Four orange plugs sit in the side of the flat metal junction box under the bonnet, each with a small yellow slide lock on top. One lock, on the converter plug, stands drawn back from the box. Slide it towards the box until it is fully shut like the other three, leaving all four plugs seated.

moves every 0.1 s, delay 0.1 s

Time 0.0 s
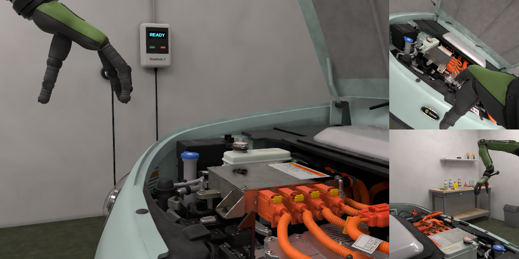C508 R458508396500600500594500534096t515488623i521606624m504606625r487607622e430401343

hold
Rt507504501i500503499m500501500
Rt537527501i501509496m500509499r500504499
Rt558557487i503525486m500522495r499513495
Rt550582467i505530479m500539482r497528485
Rt510587453i505528478m500535479r496531480
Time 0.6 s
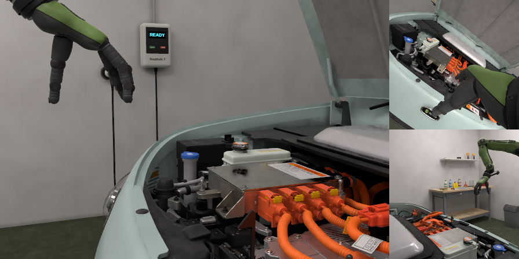C508 R458508396500600500594500534089t552512624i522615620m504617624r487612620e430401343

Rt485561464i503516485r496521484
Rt480532481i501505495
Ri498497503m501500500r499502498
Rt495494506i493473521m500479515r500489509
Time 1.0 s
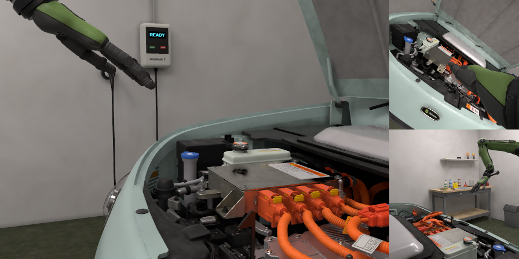C508 R458508396500600500594500534031t561600576i527641600m504651604r483642600e431401343

Rt492478512i491441528m500425517r503447521
Rt482464511i493421519m501399482r506409497
Rt471456500i497438506m502421455r507415458
Rt473464495m502467455r504453450
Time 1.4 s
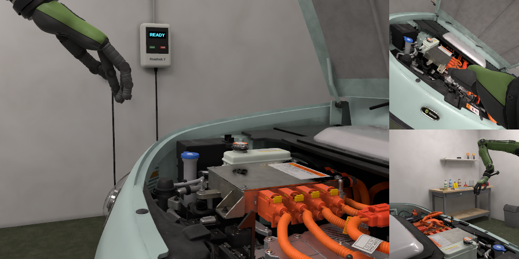C508 R458508396500600500594500534000t546575589i516572629m505559608r487566613e430401343

Rt482479495
Rt493491496i500498499r500499491
Rt496497496i500497499r500500495
R502498498502501499500t498498498i500496499
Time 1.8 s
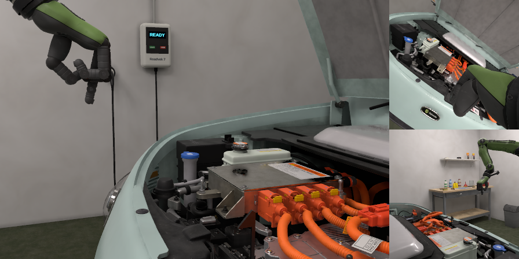C508 R458508396500600500594500534000t524546583i517552626m506544575r490540569e430401343

R506495495506503497500i500497499
R510493491509505494500t499499499
R513493489512506491500
R515494490513508489500
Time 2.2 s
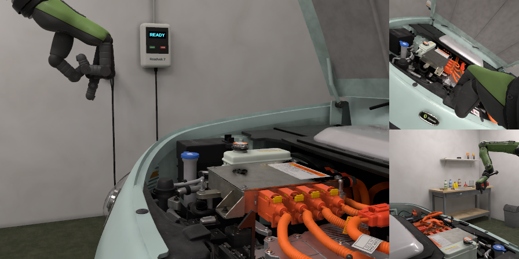C508 R461506395505600507595494530000t522545581i517548625m506543575r490540567e422407334

R516496492512509489500
R517498496511509489500
R519500499511510488500
R522502501510512488500
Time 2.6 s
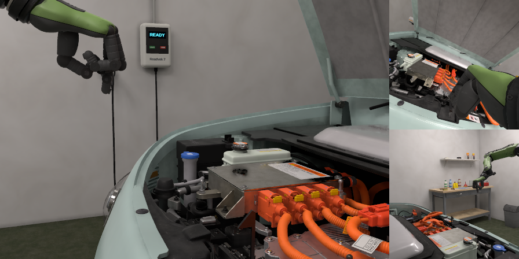C508 R468504392521595523596475516000t521544580i517548625m506543575r490540567e399431321

R526504503509513489500
R531505507509514490500
R538506511509516493500
R545507516508516496500
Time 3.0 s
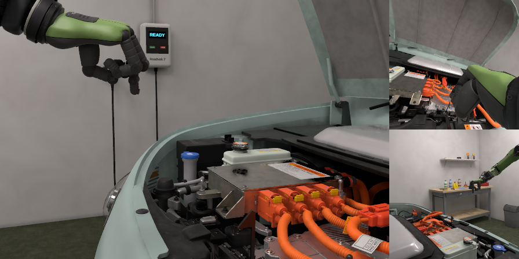C508 R481505393542586530591459491000t521544580i517548625m506543575r490540567e383474335

R551507519508515500500
R554506519507514503500
R554504518507512505500
R554503517507511507500
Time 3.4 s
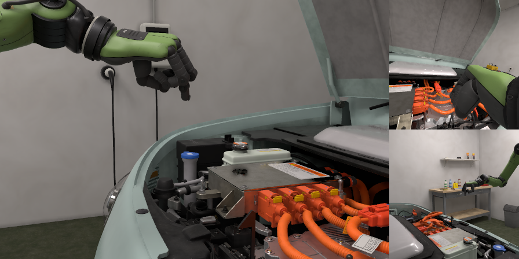C508 R499508400548583529587460470000t521544580i517548625m506543575r490540567e390491358

R554503516508510508500
R553503515508509509500
R552502514508508510500
R549501513507508510500
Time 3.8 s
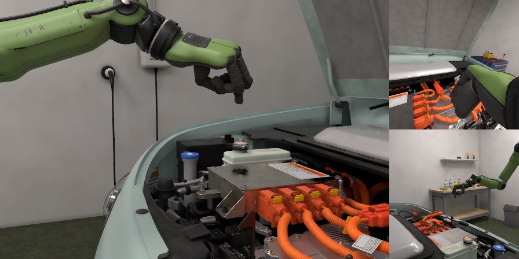C508 R522510408543585532585475454000t521544580i517548625m506543575r490540567e411492381

R545501511507507510500
R539501509506506509500
R534500507505505508500
R529500505505505507500
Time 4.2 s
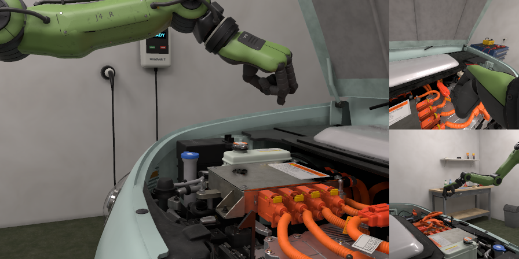C508 R540510415533587538583492445000t521544580i517548625m506543575r490540567e431480395

R524499505505504505500
R520499504505504504500
R516499503504503504500
R511499503504502503500
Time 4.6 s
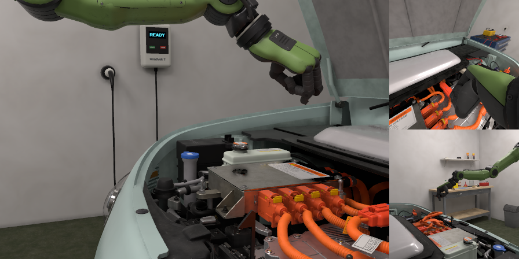C508 R551510419528586542580503440000t521544580i517548625m506543575r490540567e444463403

R506499502503502501500
R503499501
R501500500501501500500
hold
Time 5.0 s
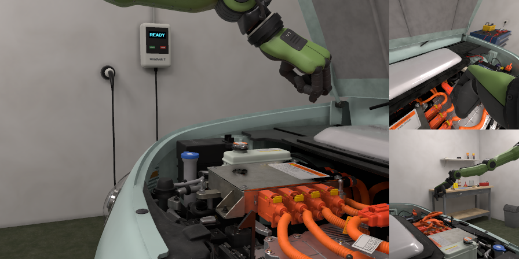C508 R554510420527585545579508439000t521544580i517548625m506543575r490540567e449451405

hold
hold
R500502500e499501500
R499506500e500506500
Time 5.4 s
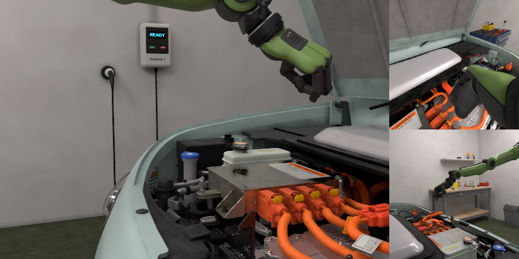C508 R554510420527585546578508438000t521544580i517548625m506543575r490540567e450450406

R500512500e500512500
R500518500e500518500
R500524500e502517501
R501527500e503515501
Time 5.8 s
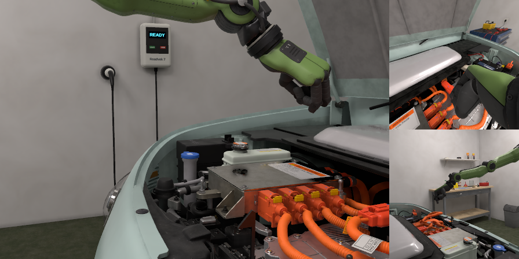C508 R554517420527585546578508438000t521544580i517548625m506543575r490540567e450456406

R500526500e502518501
R500524501e500522500
R501523501e500524500
R501524500e500524500
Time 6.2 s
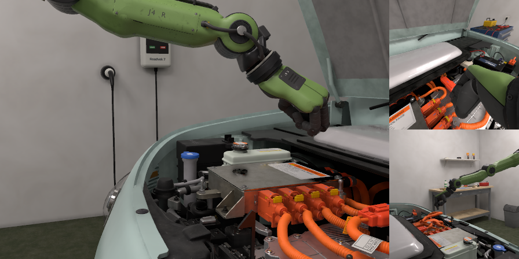C508 R554528420527584546579508439000t521544580i517548625m506543575r490540567e450465406

R501524500e500523500
R501525500e500523500
R501523500e500524500
R501523500e500524500
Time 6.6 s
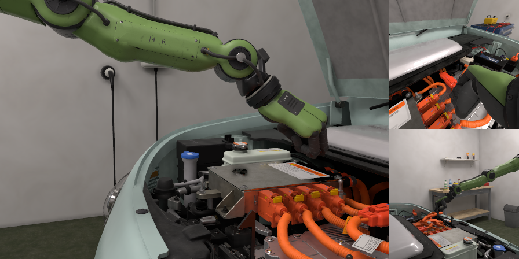C508 R554537420527584546579508439000t521544580i517548625m506543575r490540567e451472406

R501523500e500524500
R500524500e500523500
R500524500e500524500
R501523501e500524500
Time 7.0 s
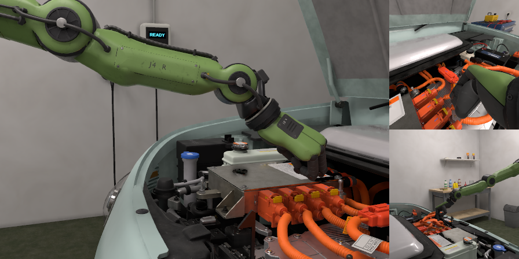C508 R554548420527584546578508439000t521544580i517548625m506543575r490540567e451485406

R501520501e499526500
R501514501e497527499
R500508500e498518499
hold
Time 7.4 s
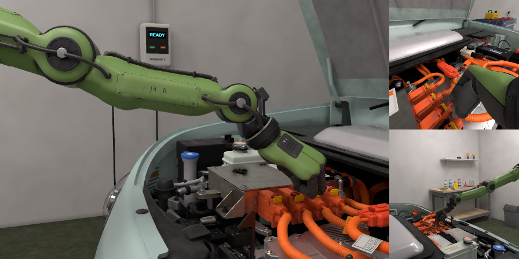C508 R554554420527585546578508438000t521544580i517548625m506543575r490540567e450493406

hold
hold
hold
R498507502500500499500
R497511505
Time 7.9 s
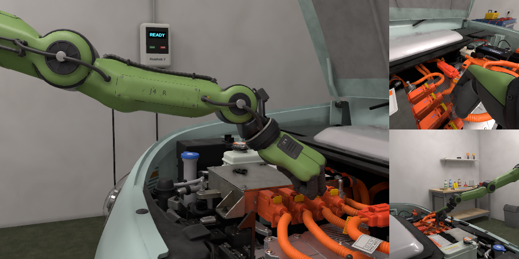C508 R554554420527585546578508438000t521544580i517548625m506543575r490540567e449496405

R496512507501499499500
R497507508
R496506508501499501500
R497502508
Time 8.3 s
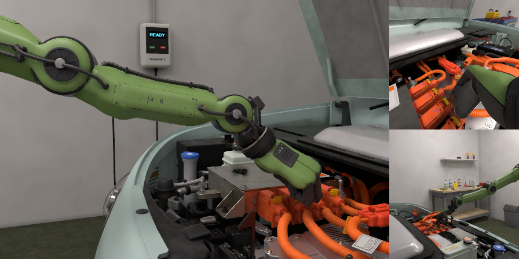C508 R553559423528584547579508439000t521544580i517548625m506543575r490540567e448498407

R498499508500499501500i500498500
R497501507500499502500
R498500507i500498500
R498500507
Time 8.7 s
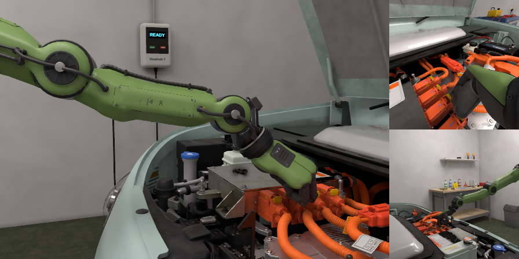C508 R552559425525584548579510440000t521544580i517548624m506543575r490540567e448498408

hold
Ri500498499
R500501503500500501500i500498499
Ri500497499
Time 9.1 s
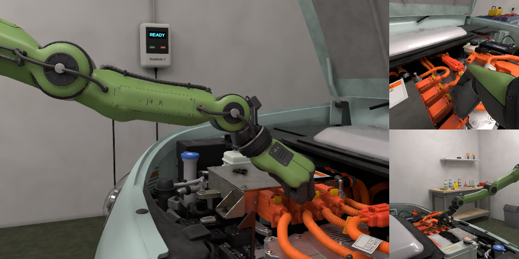C508 R551558426525584548580510440000t521544580i517550625m506543575r490540567e448498408

hold
hold
R502500495500500498500i501496499
R506497488499501497500
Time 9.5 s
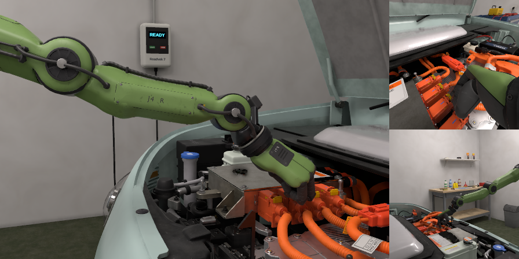C508 R551558426525584548580511440000t521544580i517550625m506543575r490540567e448497408

R510487482499502496500i501496499
R513476480499502496500i500501500
R513469486
R512464494
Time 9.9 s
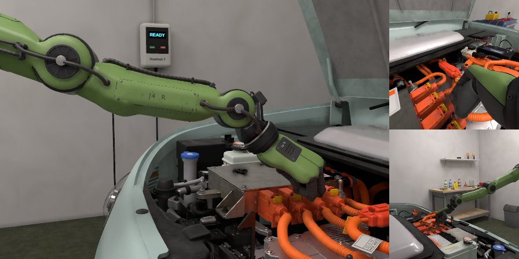C508 R555554420530584546579506439000t521544580i518546624m506543575r490540567e450495406

R509465499i499500500
R506472500500500501500i499500500
R503483500
hold
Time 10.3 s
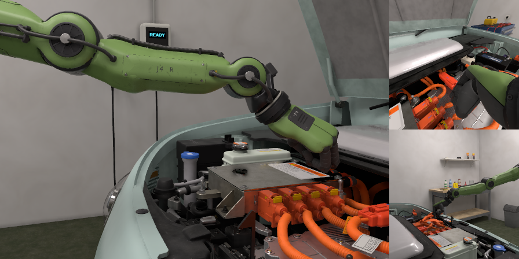C508 R560539419530584546578506438000t521544580i517547624m506543575r490540567e453485405

hold
Ri500499500
hold
Ri500501500
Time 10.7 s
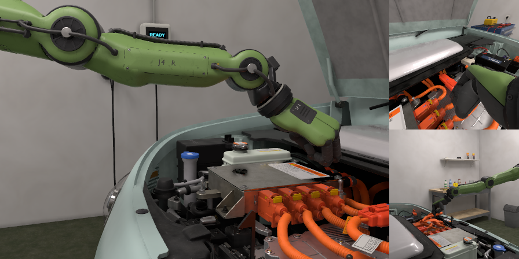C508 R560539419530584546578506438000t521544580i517547624m506543575r490540567e453486405

Ri500501500
hold
Ri500502501
Ri500502501
hold
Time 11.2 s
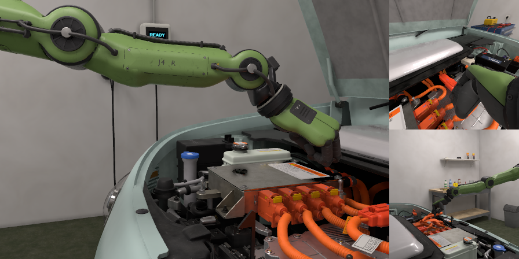C508 R560539419530584546578506438000t521544580i518547624m506543575r490540567e453486405

hold
hold
hold
hold
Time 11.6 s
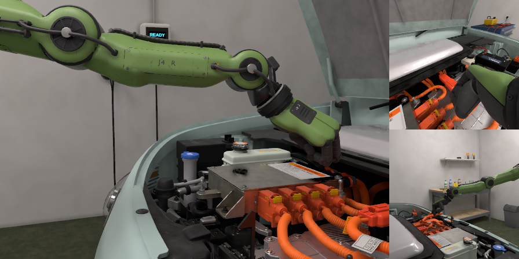C508 R560539419530584546578506438000t521544580i518548625m506543575r490540567e453486405

hold
hold
hold
hold
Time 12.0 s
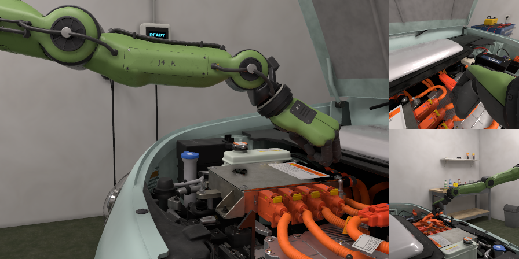C508 R560539419530584546578506438000t521544580i518548625m506543575r490540567e453486405

done
